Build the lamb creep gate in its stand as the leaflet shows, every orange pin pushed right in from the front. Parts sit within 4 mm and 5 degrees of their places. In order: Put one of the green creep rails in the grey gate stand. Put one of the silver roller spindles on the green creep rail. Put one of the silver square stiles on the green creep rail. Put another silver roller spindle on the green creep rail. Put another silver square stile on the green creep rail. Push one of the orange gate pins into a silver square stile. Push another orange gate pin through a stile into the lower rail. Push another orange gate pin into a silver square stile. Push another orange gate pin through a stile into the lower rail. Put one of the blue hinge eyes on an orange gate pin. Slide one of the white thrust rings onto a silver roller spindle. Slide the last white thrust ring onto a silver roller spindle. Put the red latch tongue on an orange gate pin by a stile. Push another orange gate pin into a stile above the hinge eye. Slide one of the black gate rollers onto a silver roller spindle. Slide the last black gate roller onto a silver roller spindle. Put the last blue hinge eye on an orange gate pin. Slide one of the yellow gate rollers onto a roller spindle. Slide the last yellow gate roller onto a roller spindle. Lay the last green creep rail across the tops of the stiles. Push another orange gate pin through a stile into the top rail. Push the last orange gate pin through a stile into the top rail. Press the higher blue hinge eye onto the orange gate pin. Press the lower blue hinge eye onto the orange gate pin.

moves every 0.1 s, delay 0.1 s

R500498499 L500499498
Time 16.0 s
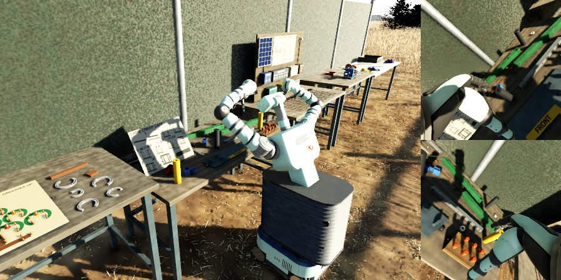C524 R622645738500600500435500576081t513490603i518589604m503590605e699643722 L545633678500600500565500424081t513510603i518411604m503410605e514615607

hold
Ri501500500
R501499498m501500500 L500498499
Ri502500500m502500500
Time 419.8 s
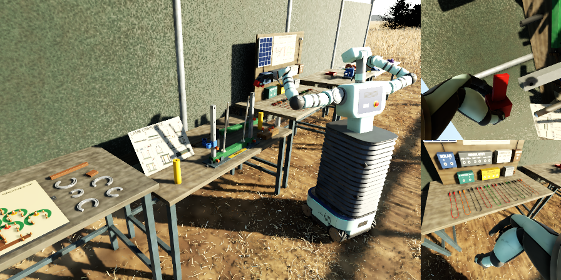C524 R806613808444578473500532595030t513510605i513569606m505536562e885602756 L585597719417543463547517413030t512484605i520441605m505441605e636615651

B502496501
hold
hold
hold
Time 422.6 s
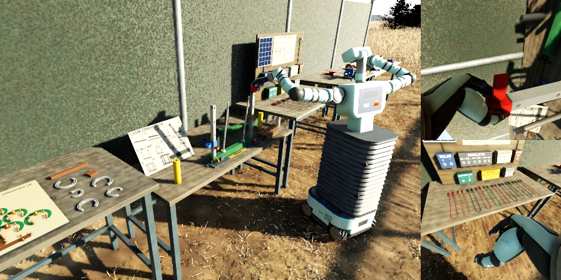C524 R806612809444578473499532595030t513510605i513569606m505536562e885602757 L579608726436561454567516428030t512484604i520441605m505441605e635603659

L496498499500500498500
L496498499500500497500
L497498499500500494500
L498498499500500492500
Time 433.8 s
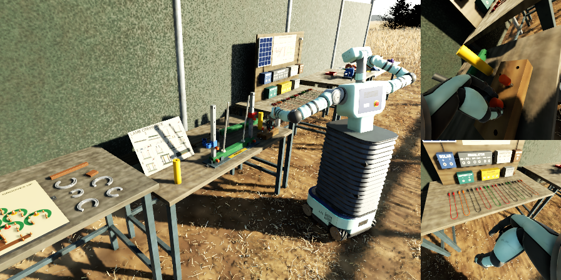C524 R806612809444578473499532595030t513510605i513569606m505536562e885602757 L620700753500600500528500404016t513477605i520448605m505450606e638642660

Lt500490498m500501499
Lt500492498m500502499
Li499504499m500504499
Lm500505498
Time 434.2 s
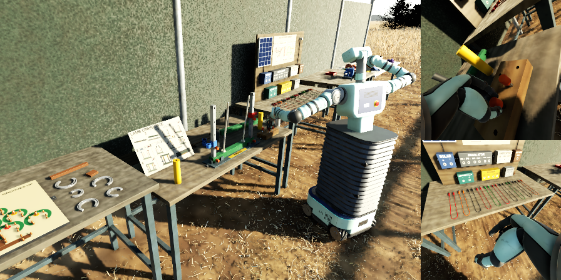C524 R806612809444578473499532595030t513510605i513569606m505536562e885602757 L620700753500600500528500404014t513475604i520448605m505449605e638642660

L500497500t501493498i499505498
L500495500t501492498
L501490499
L501485499t501491498i499504499
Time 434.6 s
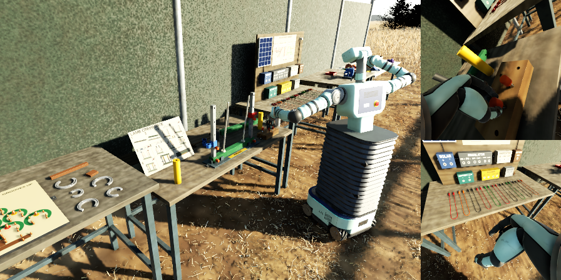C524 R806612809444578473499532595030t513510605i513569606m505536562e885602757 L620698754499600500527500404014t513475604i520449605m506449605e638640660

L501478499e497490499
L500472499
L500471499i499505499
L501473499t502490497i499506498m499505498
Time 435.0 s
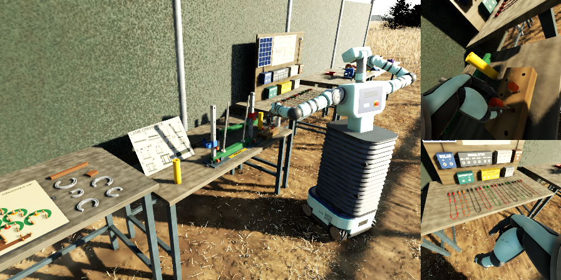C524 R806612809444578473499532595030t513510605i513569606m505536562e885602757 L620688753500600500528500404014t513475604i520448605m506449605e636633659

L501482499
hold
L500498500500500499500
L500499500
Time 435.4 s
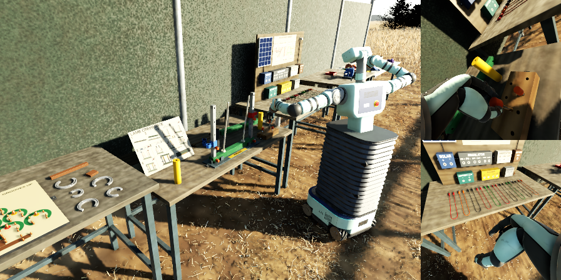C524 R806612809444578473499532595030t513510605i513569606m505536562e885602757 L620683754500600500528500404013t514475604i520449605m505450605e635630659

hold
L501497499501500500500
L502487498504500500500
L502476497508500500500
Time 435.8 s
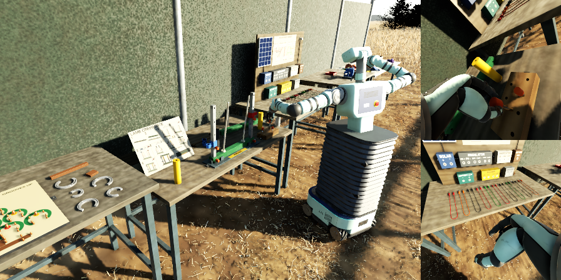C524 R806612809444578473499532595030t513510605i513569606m505536562e886602757 L620681754500600502528502404013t514475604i520449605m505450605e636629658

L502466494512500499500
L502460491515500499500e513503474
L500459486517499500500e518512471
L498461483517498500500t500490497e520516472
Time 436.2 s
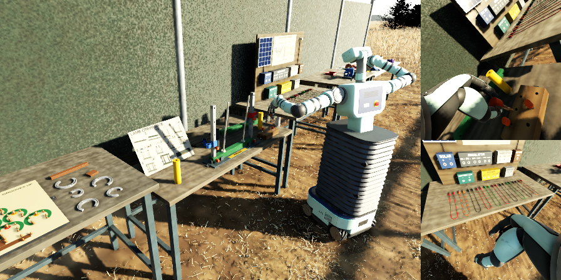C524 R806612809444578473499532595030t513510605i513569606m505536562e886602757 L621665751501597524528522407013t514475604i520449605m505450605e641630646

L497469483514498500500
L497479487510499500500
L498489493
L499496497502500500500
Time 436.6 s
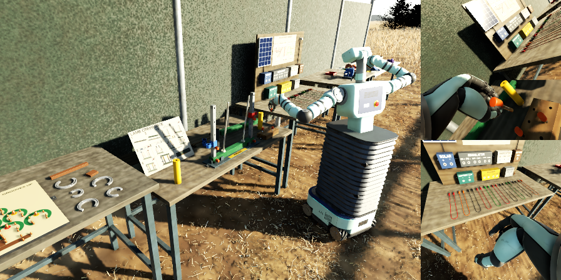C524 R806612809444578473499532595030t513510605i513569606m505536562e885602757 L619656746501592538530536412013t513475604i520449605m505450605e647634639

hold
hold
hold
B498506504
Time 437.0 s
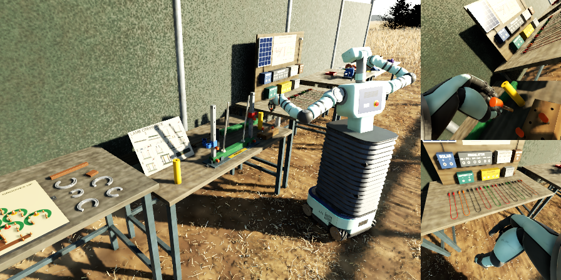C524 R806612809444578473499532595030t513510605i513569606m505536562e885602757 L619656746501592539530537412013t513475604i520449605m505450605e647635639

B495517512
B492529521
L495501495 B489540528
B486549534
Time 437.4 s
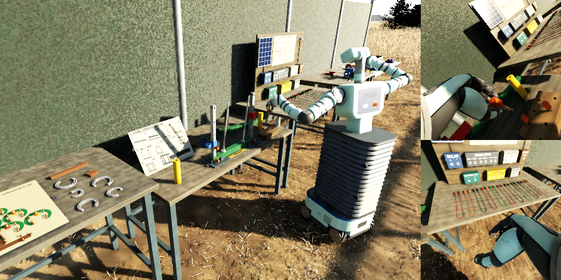C524 R790613804445578470494532595030t513510605i513569606m505536562e872602757 L608655730499592539535537414013t513475604i520449605m505450605e641635624

B484555538
B483558541
B482559543
B482558542
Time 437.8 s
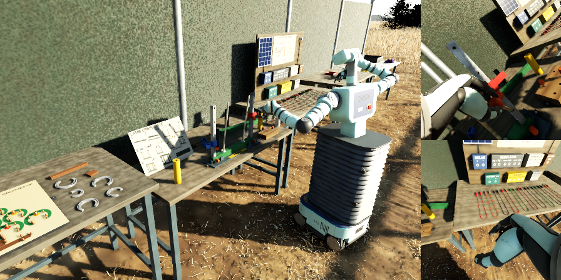C524 R755612788450578463482532593030t513510605i513569606m505536562e843602752 L583656691494592538546537419013t513475604i520449605m505450605e630635592

B484554539
B486548534
B488540528
B492530521
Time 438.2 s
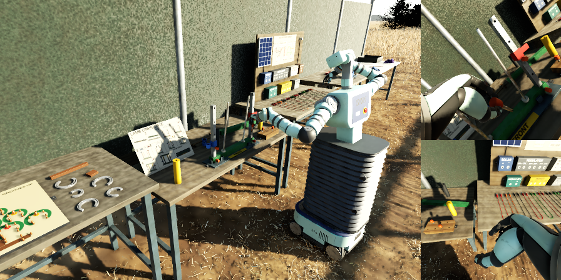C524 R727612771454579459472532591030t513510605i513569606m505536562e819602745 L566656656490592538554537424013t513475604i520449605m505450605e625635563

B495518513
hold
hold
hold
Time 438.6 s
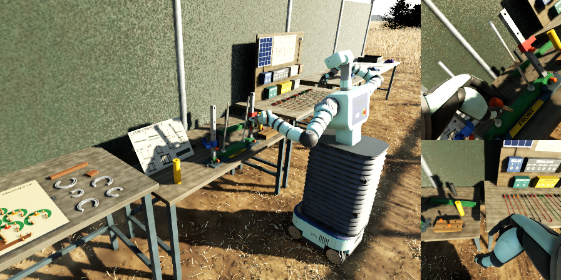C524 R722612768455578457470532590030t513510605i513569606m505536562e814603743 L564655650489592537556537426013t513475604i520449605m505450605e624635557

hold
hold
hold
hold
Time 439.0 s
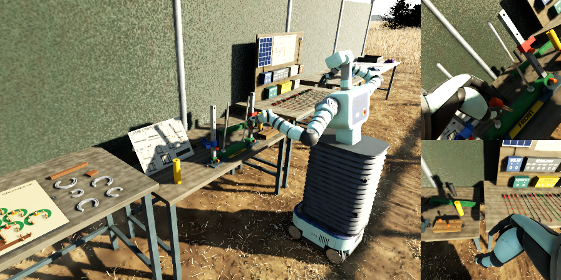C524 R722612768455578457470532590030t513510605i513569606m505536562e814602743 L564656650489592537556537426013t513475604i520449605m505450605e624635557

hold
L501497499
L498493492503499502500
L494488483507499505500
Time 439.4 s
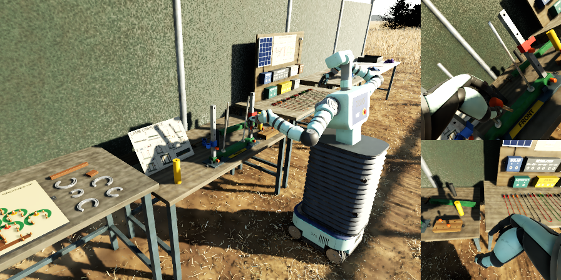C524 R722613769455578457470532590030t513510605i513569606m505536562e814602743 L564654648488591539556539427013t513475604i520449605m505450605e625636557

L489483476510498508500
L484481472512497510500
L482483474513496511500
L481486478513496512500
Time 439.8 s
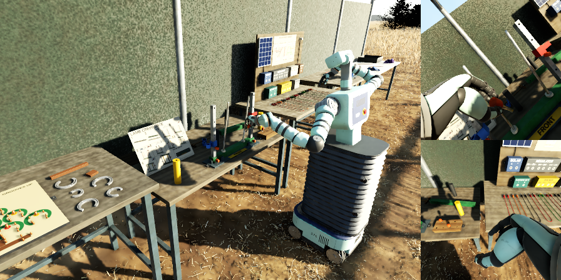C524 R723612768455578457470532590030t513510605i513569606m505536562e814602743 L557647638474580554552558437013t513475604i520449605m505450605e633646556

L481489482513496512500
L481491484513496512500
L480493486512496512500
L480494488512495512500
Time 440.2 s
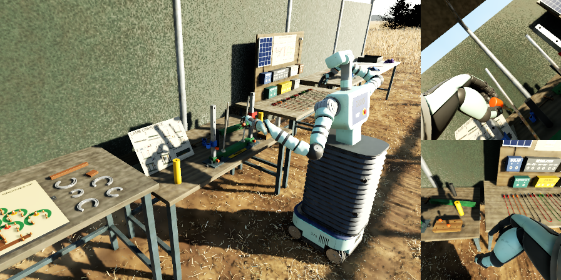C524 R722612768455578457470532590030t513510605i513569606m505536562e814602743 L547643631458562566543578454013t513475604i520449605m505450605e635661565

L480496490512495513500
L480497492512495513500
L480499494511495513500
L479500495511496513500
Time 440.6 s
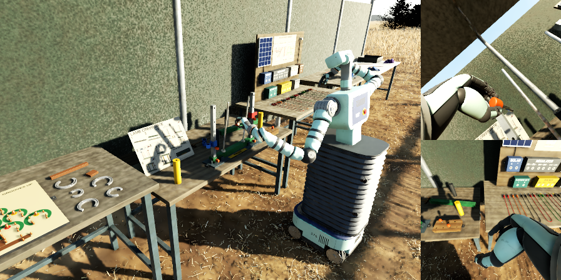C524 R722612768455578457470532590030t513510605i513569606m505536562e814602743 L537641628443540572529592472013t513475604i520449605m505450605e633674582

L479501497511496513500
L479502498511495513500
L479502499511495513500
L480503500510495513500
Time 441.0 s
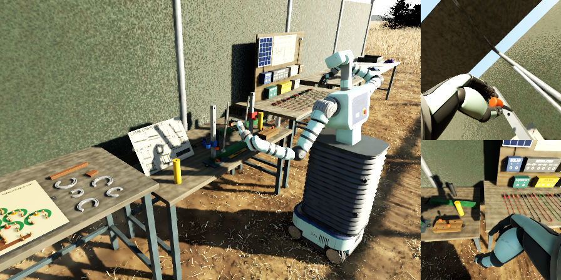C524 R722612768455578457470532590030t513510605i513569606m505536562e814602743 L527642628433514573511599491013t513475604i520449605m505450605e625678602

L484503500508496510500
L489501500506497507500
L495499500503498504500
hold
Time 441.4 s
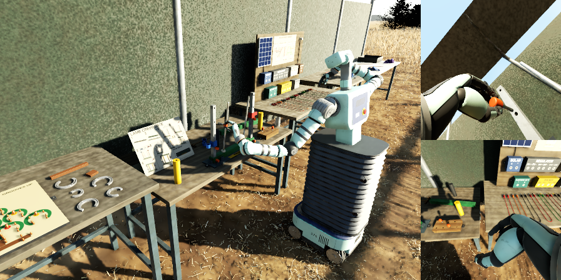C524 R722612768455578457470532590030t513510605i513569606m505536562e814602743 L521643628429499570499600501013t513475604i520449605m505450605e619676611

hold
hold
L496499503
L491499506500499500500
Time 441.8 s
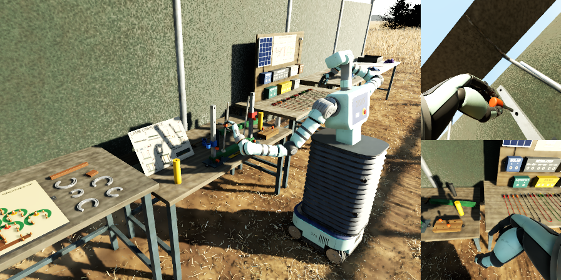C524 R723612768455578457470532590030t513510605i513569606m505536562e814602743 L520643629429499570499600501013t513475604i520449605m505450605e619676612

L491498507
L493498506
L495498504
L496498503
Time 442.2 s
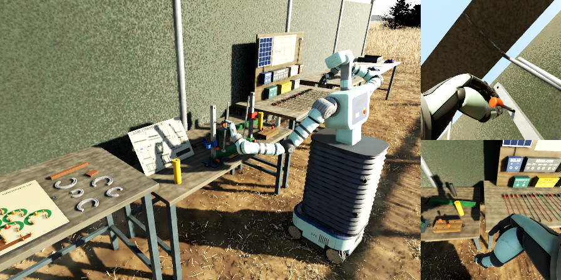C524 R722612768455578457470532590030t513510605i513569606m505536562e814602743 L516643632428499570499600501013t513475604i520449605m505450605e616674614

L496498504
L496499504
L498499502
hold
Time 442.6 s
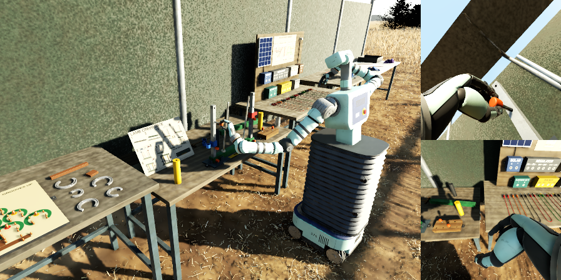C524 R722612768455578457470532590030t513510605i513569606m505536562e814602743 L515643633428499570499600500013t513475604i520449605m505450605e614673615

hold
L497498503
L492498508
L491498510
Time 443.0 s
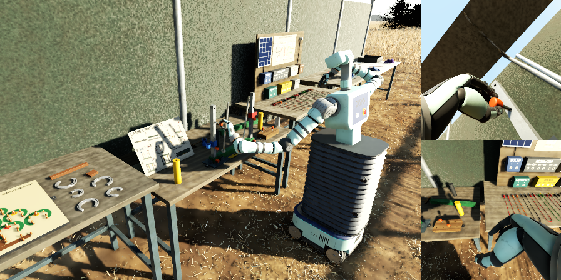C524 R723612768455578457470532590030t513510605i513569606m505536562e814602743 L513643635428499570499600501013t513475604i520449605m505450605e612671616

L491498509
L492498507
L493498506
L494498505
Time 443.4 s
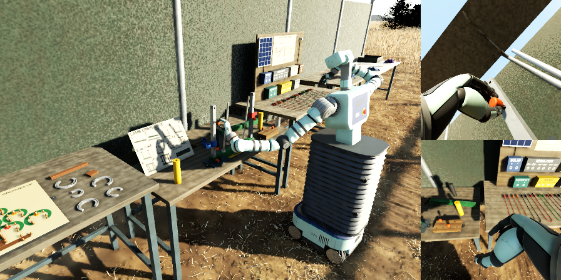C524 R722612768455578457470532590030t513510605i513569606m505536562e814602743 L509643639428499570499600501013t513475604i520449605m505450605e609668618

L496498503
L499498502
hold
L501499499
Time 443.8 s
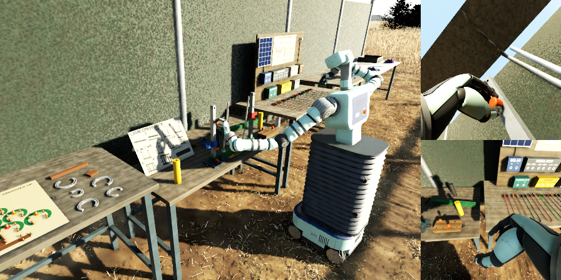C524 R722612768455578457470532590030t513510605i513569606m505536562e814602743 L507643640428499570499600500013t513475604i520449605m505450605e608667619

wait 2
Rt500499500i500502500m500500502
Rt500494501i502508501m499502514
Rt500486500i504513500m498513531
Rt500482499i506514499m499540539
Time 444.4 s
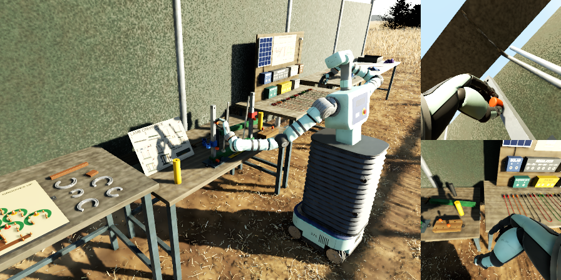C524 R722612768455578457470532590041t513504605i514577606m505538578e814602743 L507643640428499570499600500013t513475604i520449605m505450605e608667619

Rt500485498i506512498m501550528
Rt500492498i504508498m502535511
Rm501520500
hold
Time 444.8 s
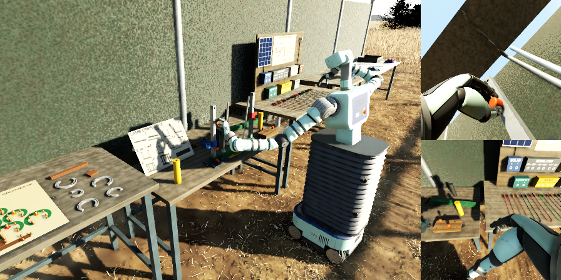C524 R722612768455578457470532590081t513490603i520589604m505585606e814602743 L507643640428499570499600500013t513475604i520449605m505450605e608667619

Rm500505500
Rt500509501i500492501m500494500 Lt500494499i499504499m500503499
Rt500510501i500491501m500488500 Lt500499500i500501500m500501500
Ri500492501m500489500 Lt500501500i500499500m500499500
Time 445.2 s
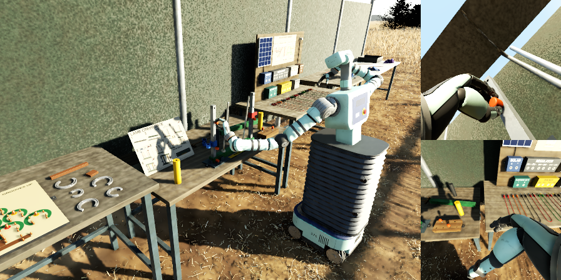C524 R722612768455578457470532590073t513497604i520582605m505583605e814602743 L507643640428499570499600500014t513476604i520449605m505450605e608667619

Rt500505500i500494500m500495500 Lt500501500i500498500m500498500
Rt500504500i500497500 Lt500501500i500498500m500497500
Rt500502500i500499500m500499500 Lt500502500i500497500m500497500
Ri500499500 Lt500507500i500492500m500491500
